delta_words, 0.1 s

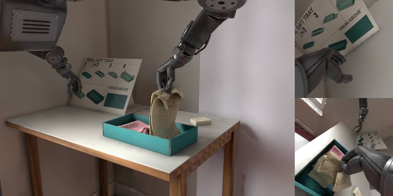R 62 153 871, 0 100 -1, -77 0 64, 1, tips 14 39 101, 18 53 106, 5 52 106, -10 45 102, -23 46 92. L -355 229 1248, -4 100 -7, -50 -9 -86, 43, tips 12 -12 105, 18 -67 105, 3 -68 105, -11 -68 102, -24 -69 92. Base. Camera 1082, 0 20 98, 100 1 0

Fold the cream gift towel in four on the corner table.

R left 16 down 6 away 13 tipright 1 close 1t505534475i498473487m500485493r500499500l500500500 L right 0 tipaway 0 open 1t500500500i500500500m500500500r500500500l500500500 B500500500
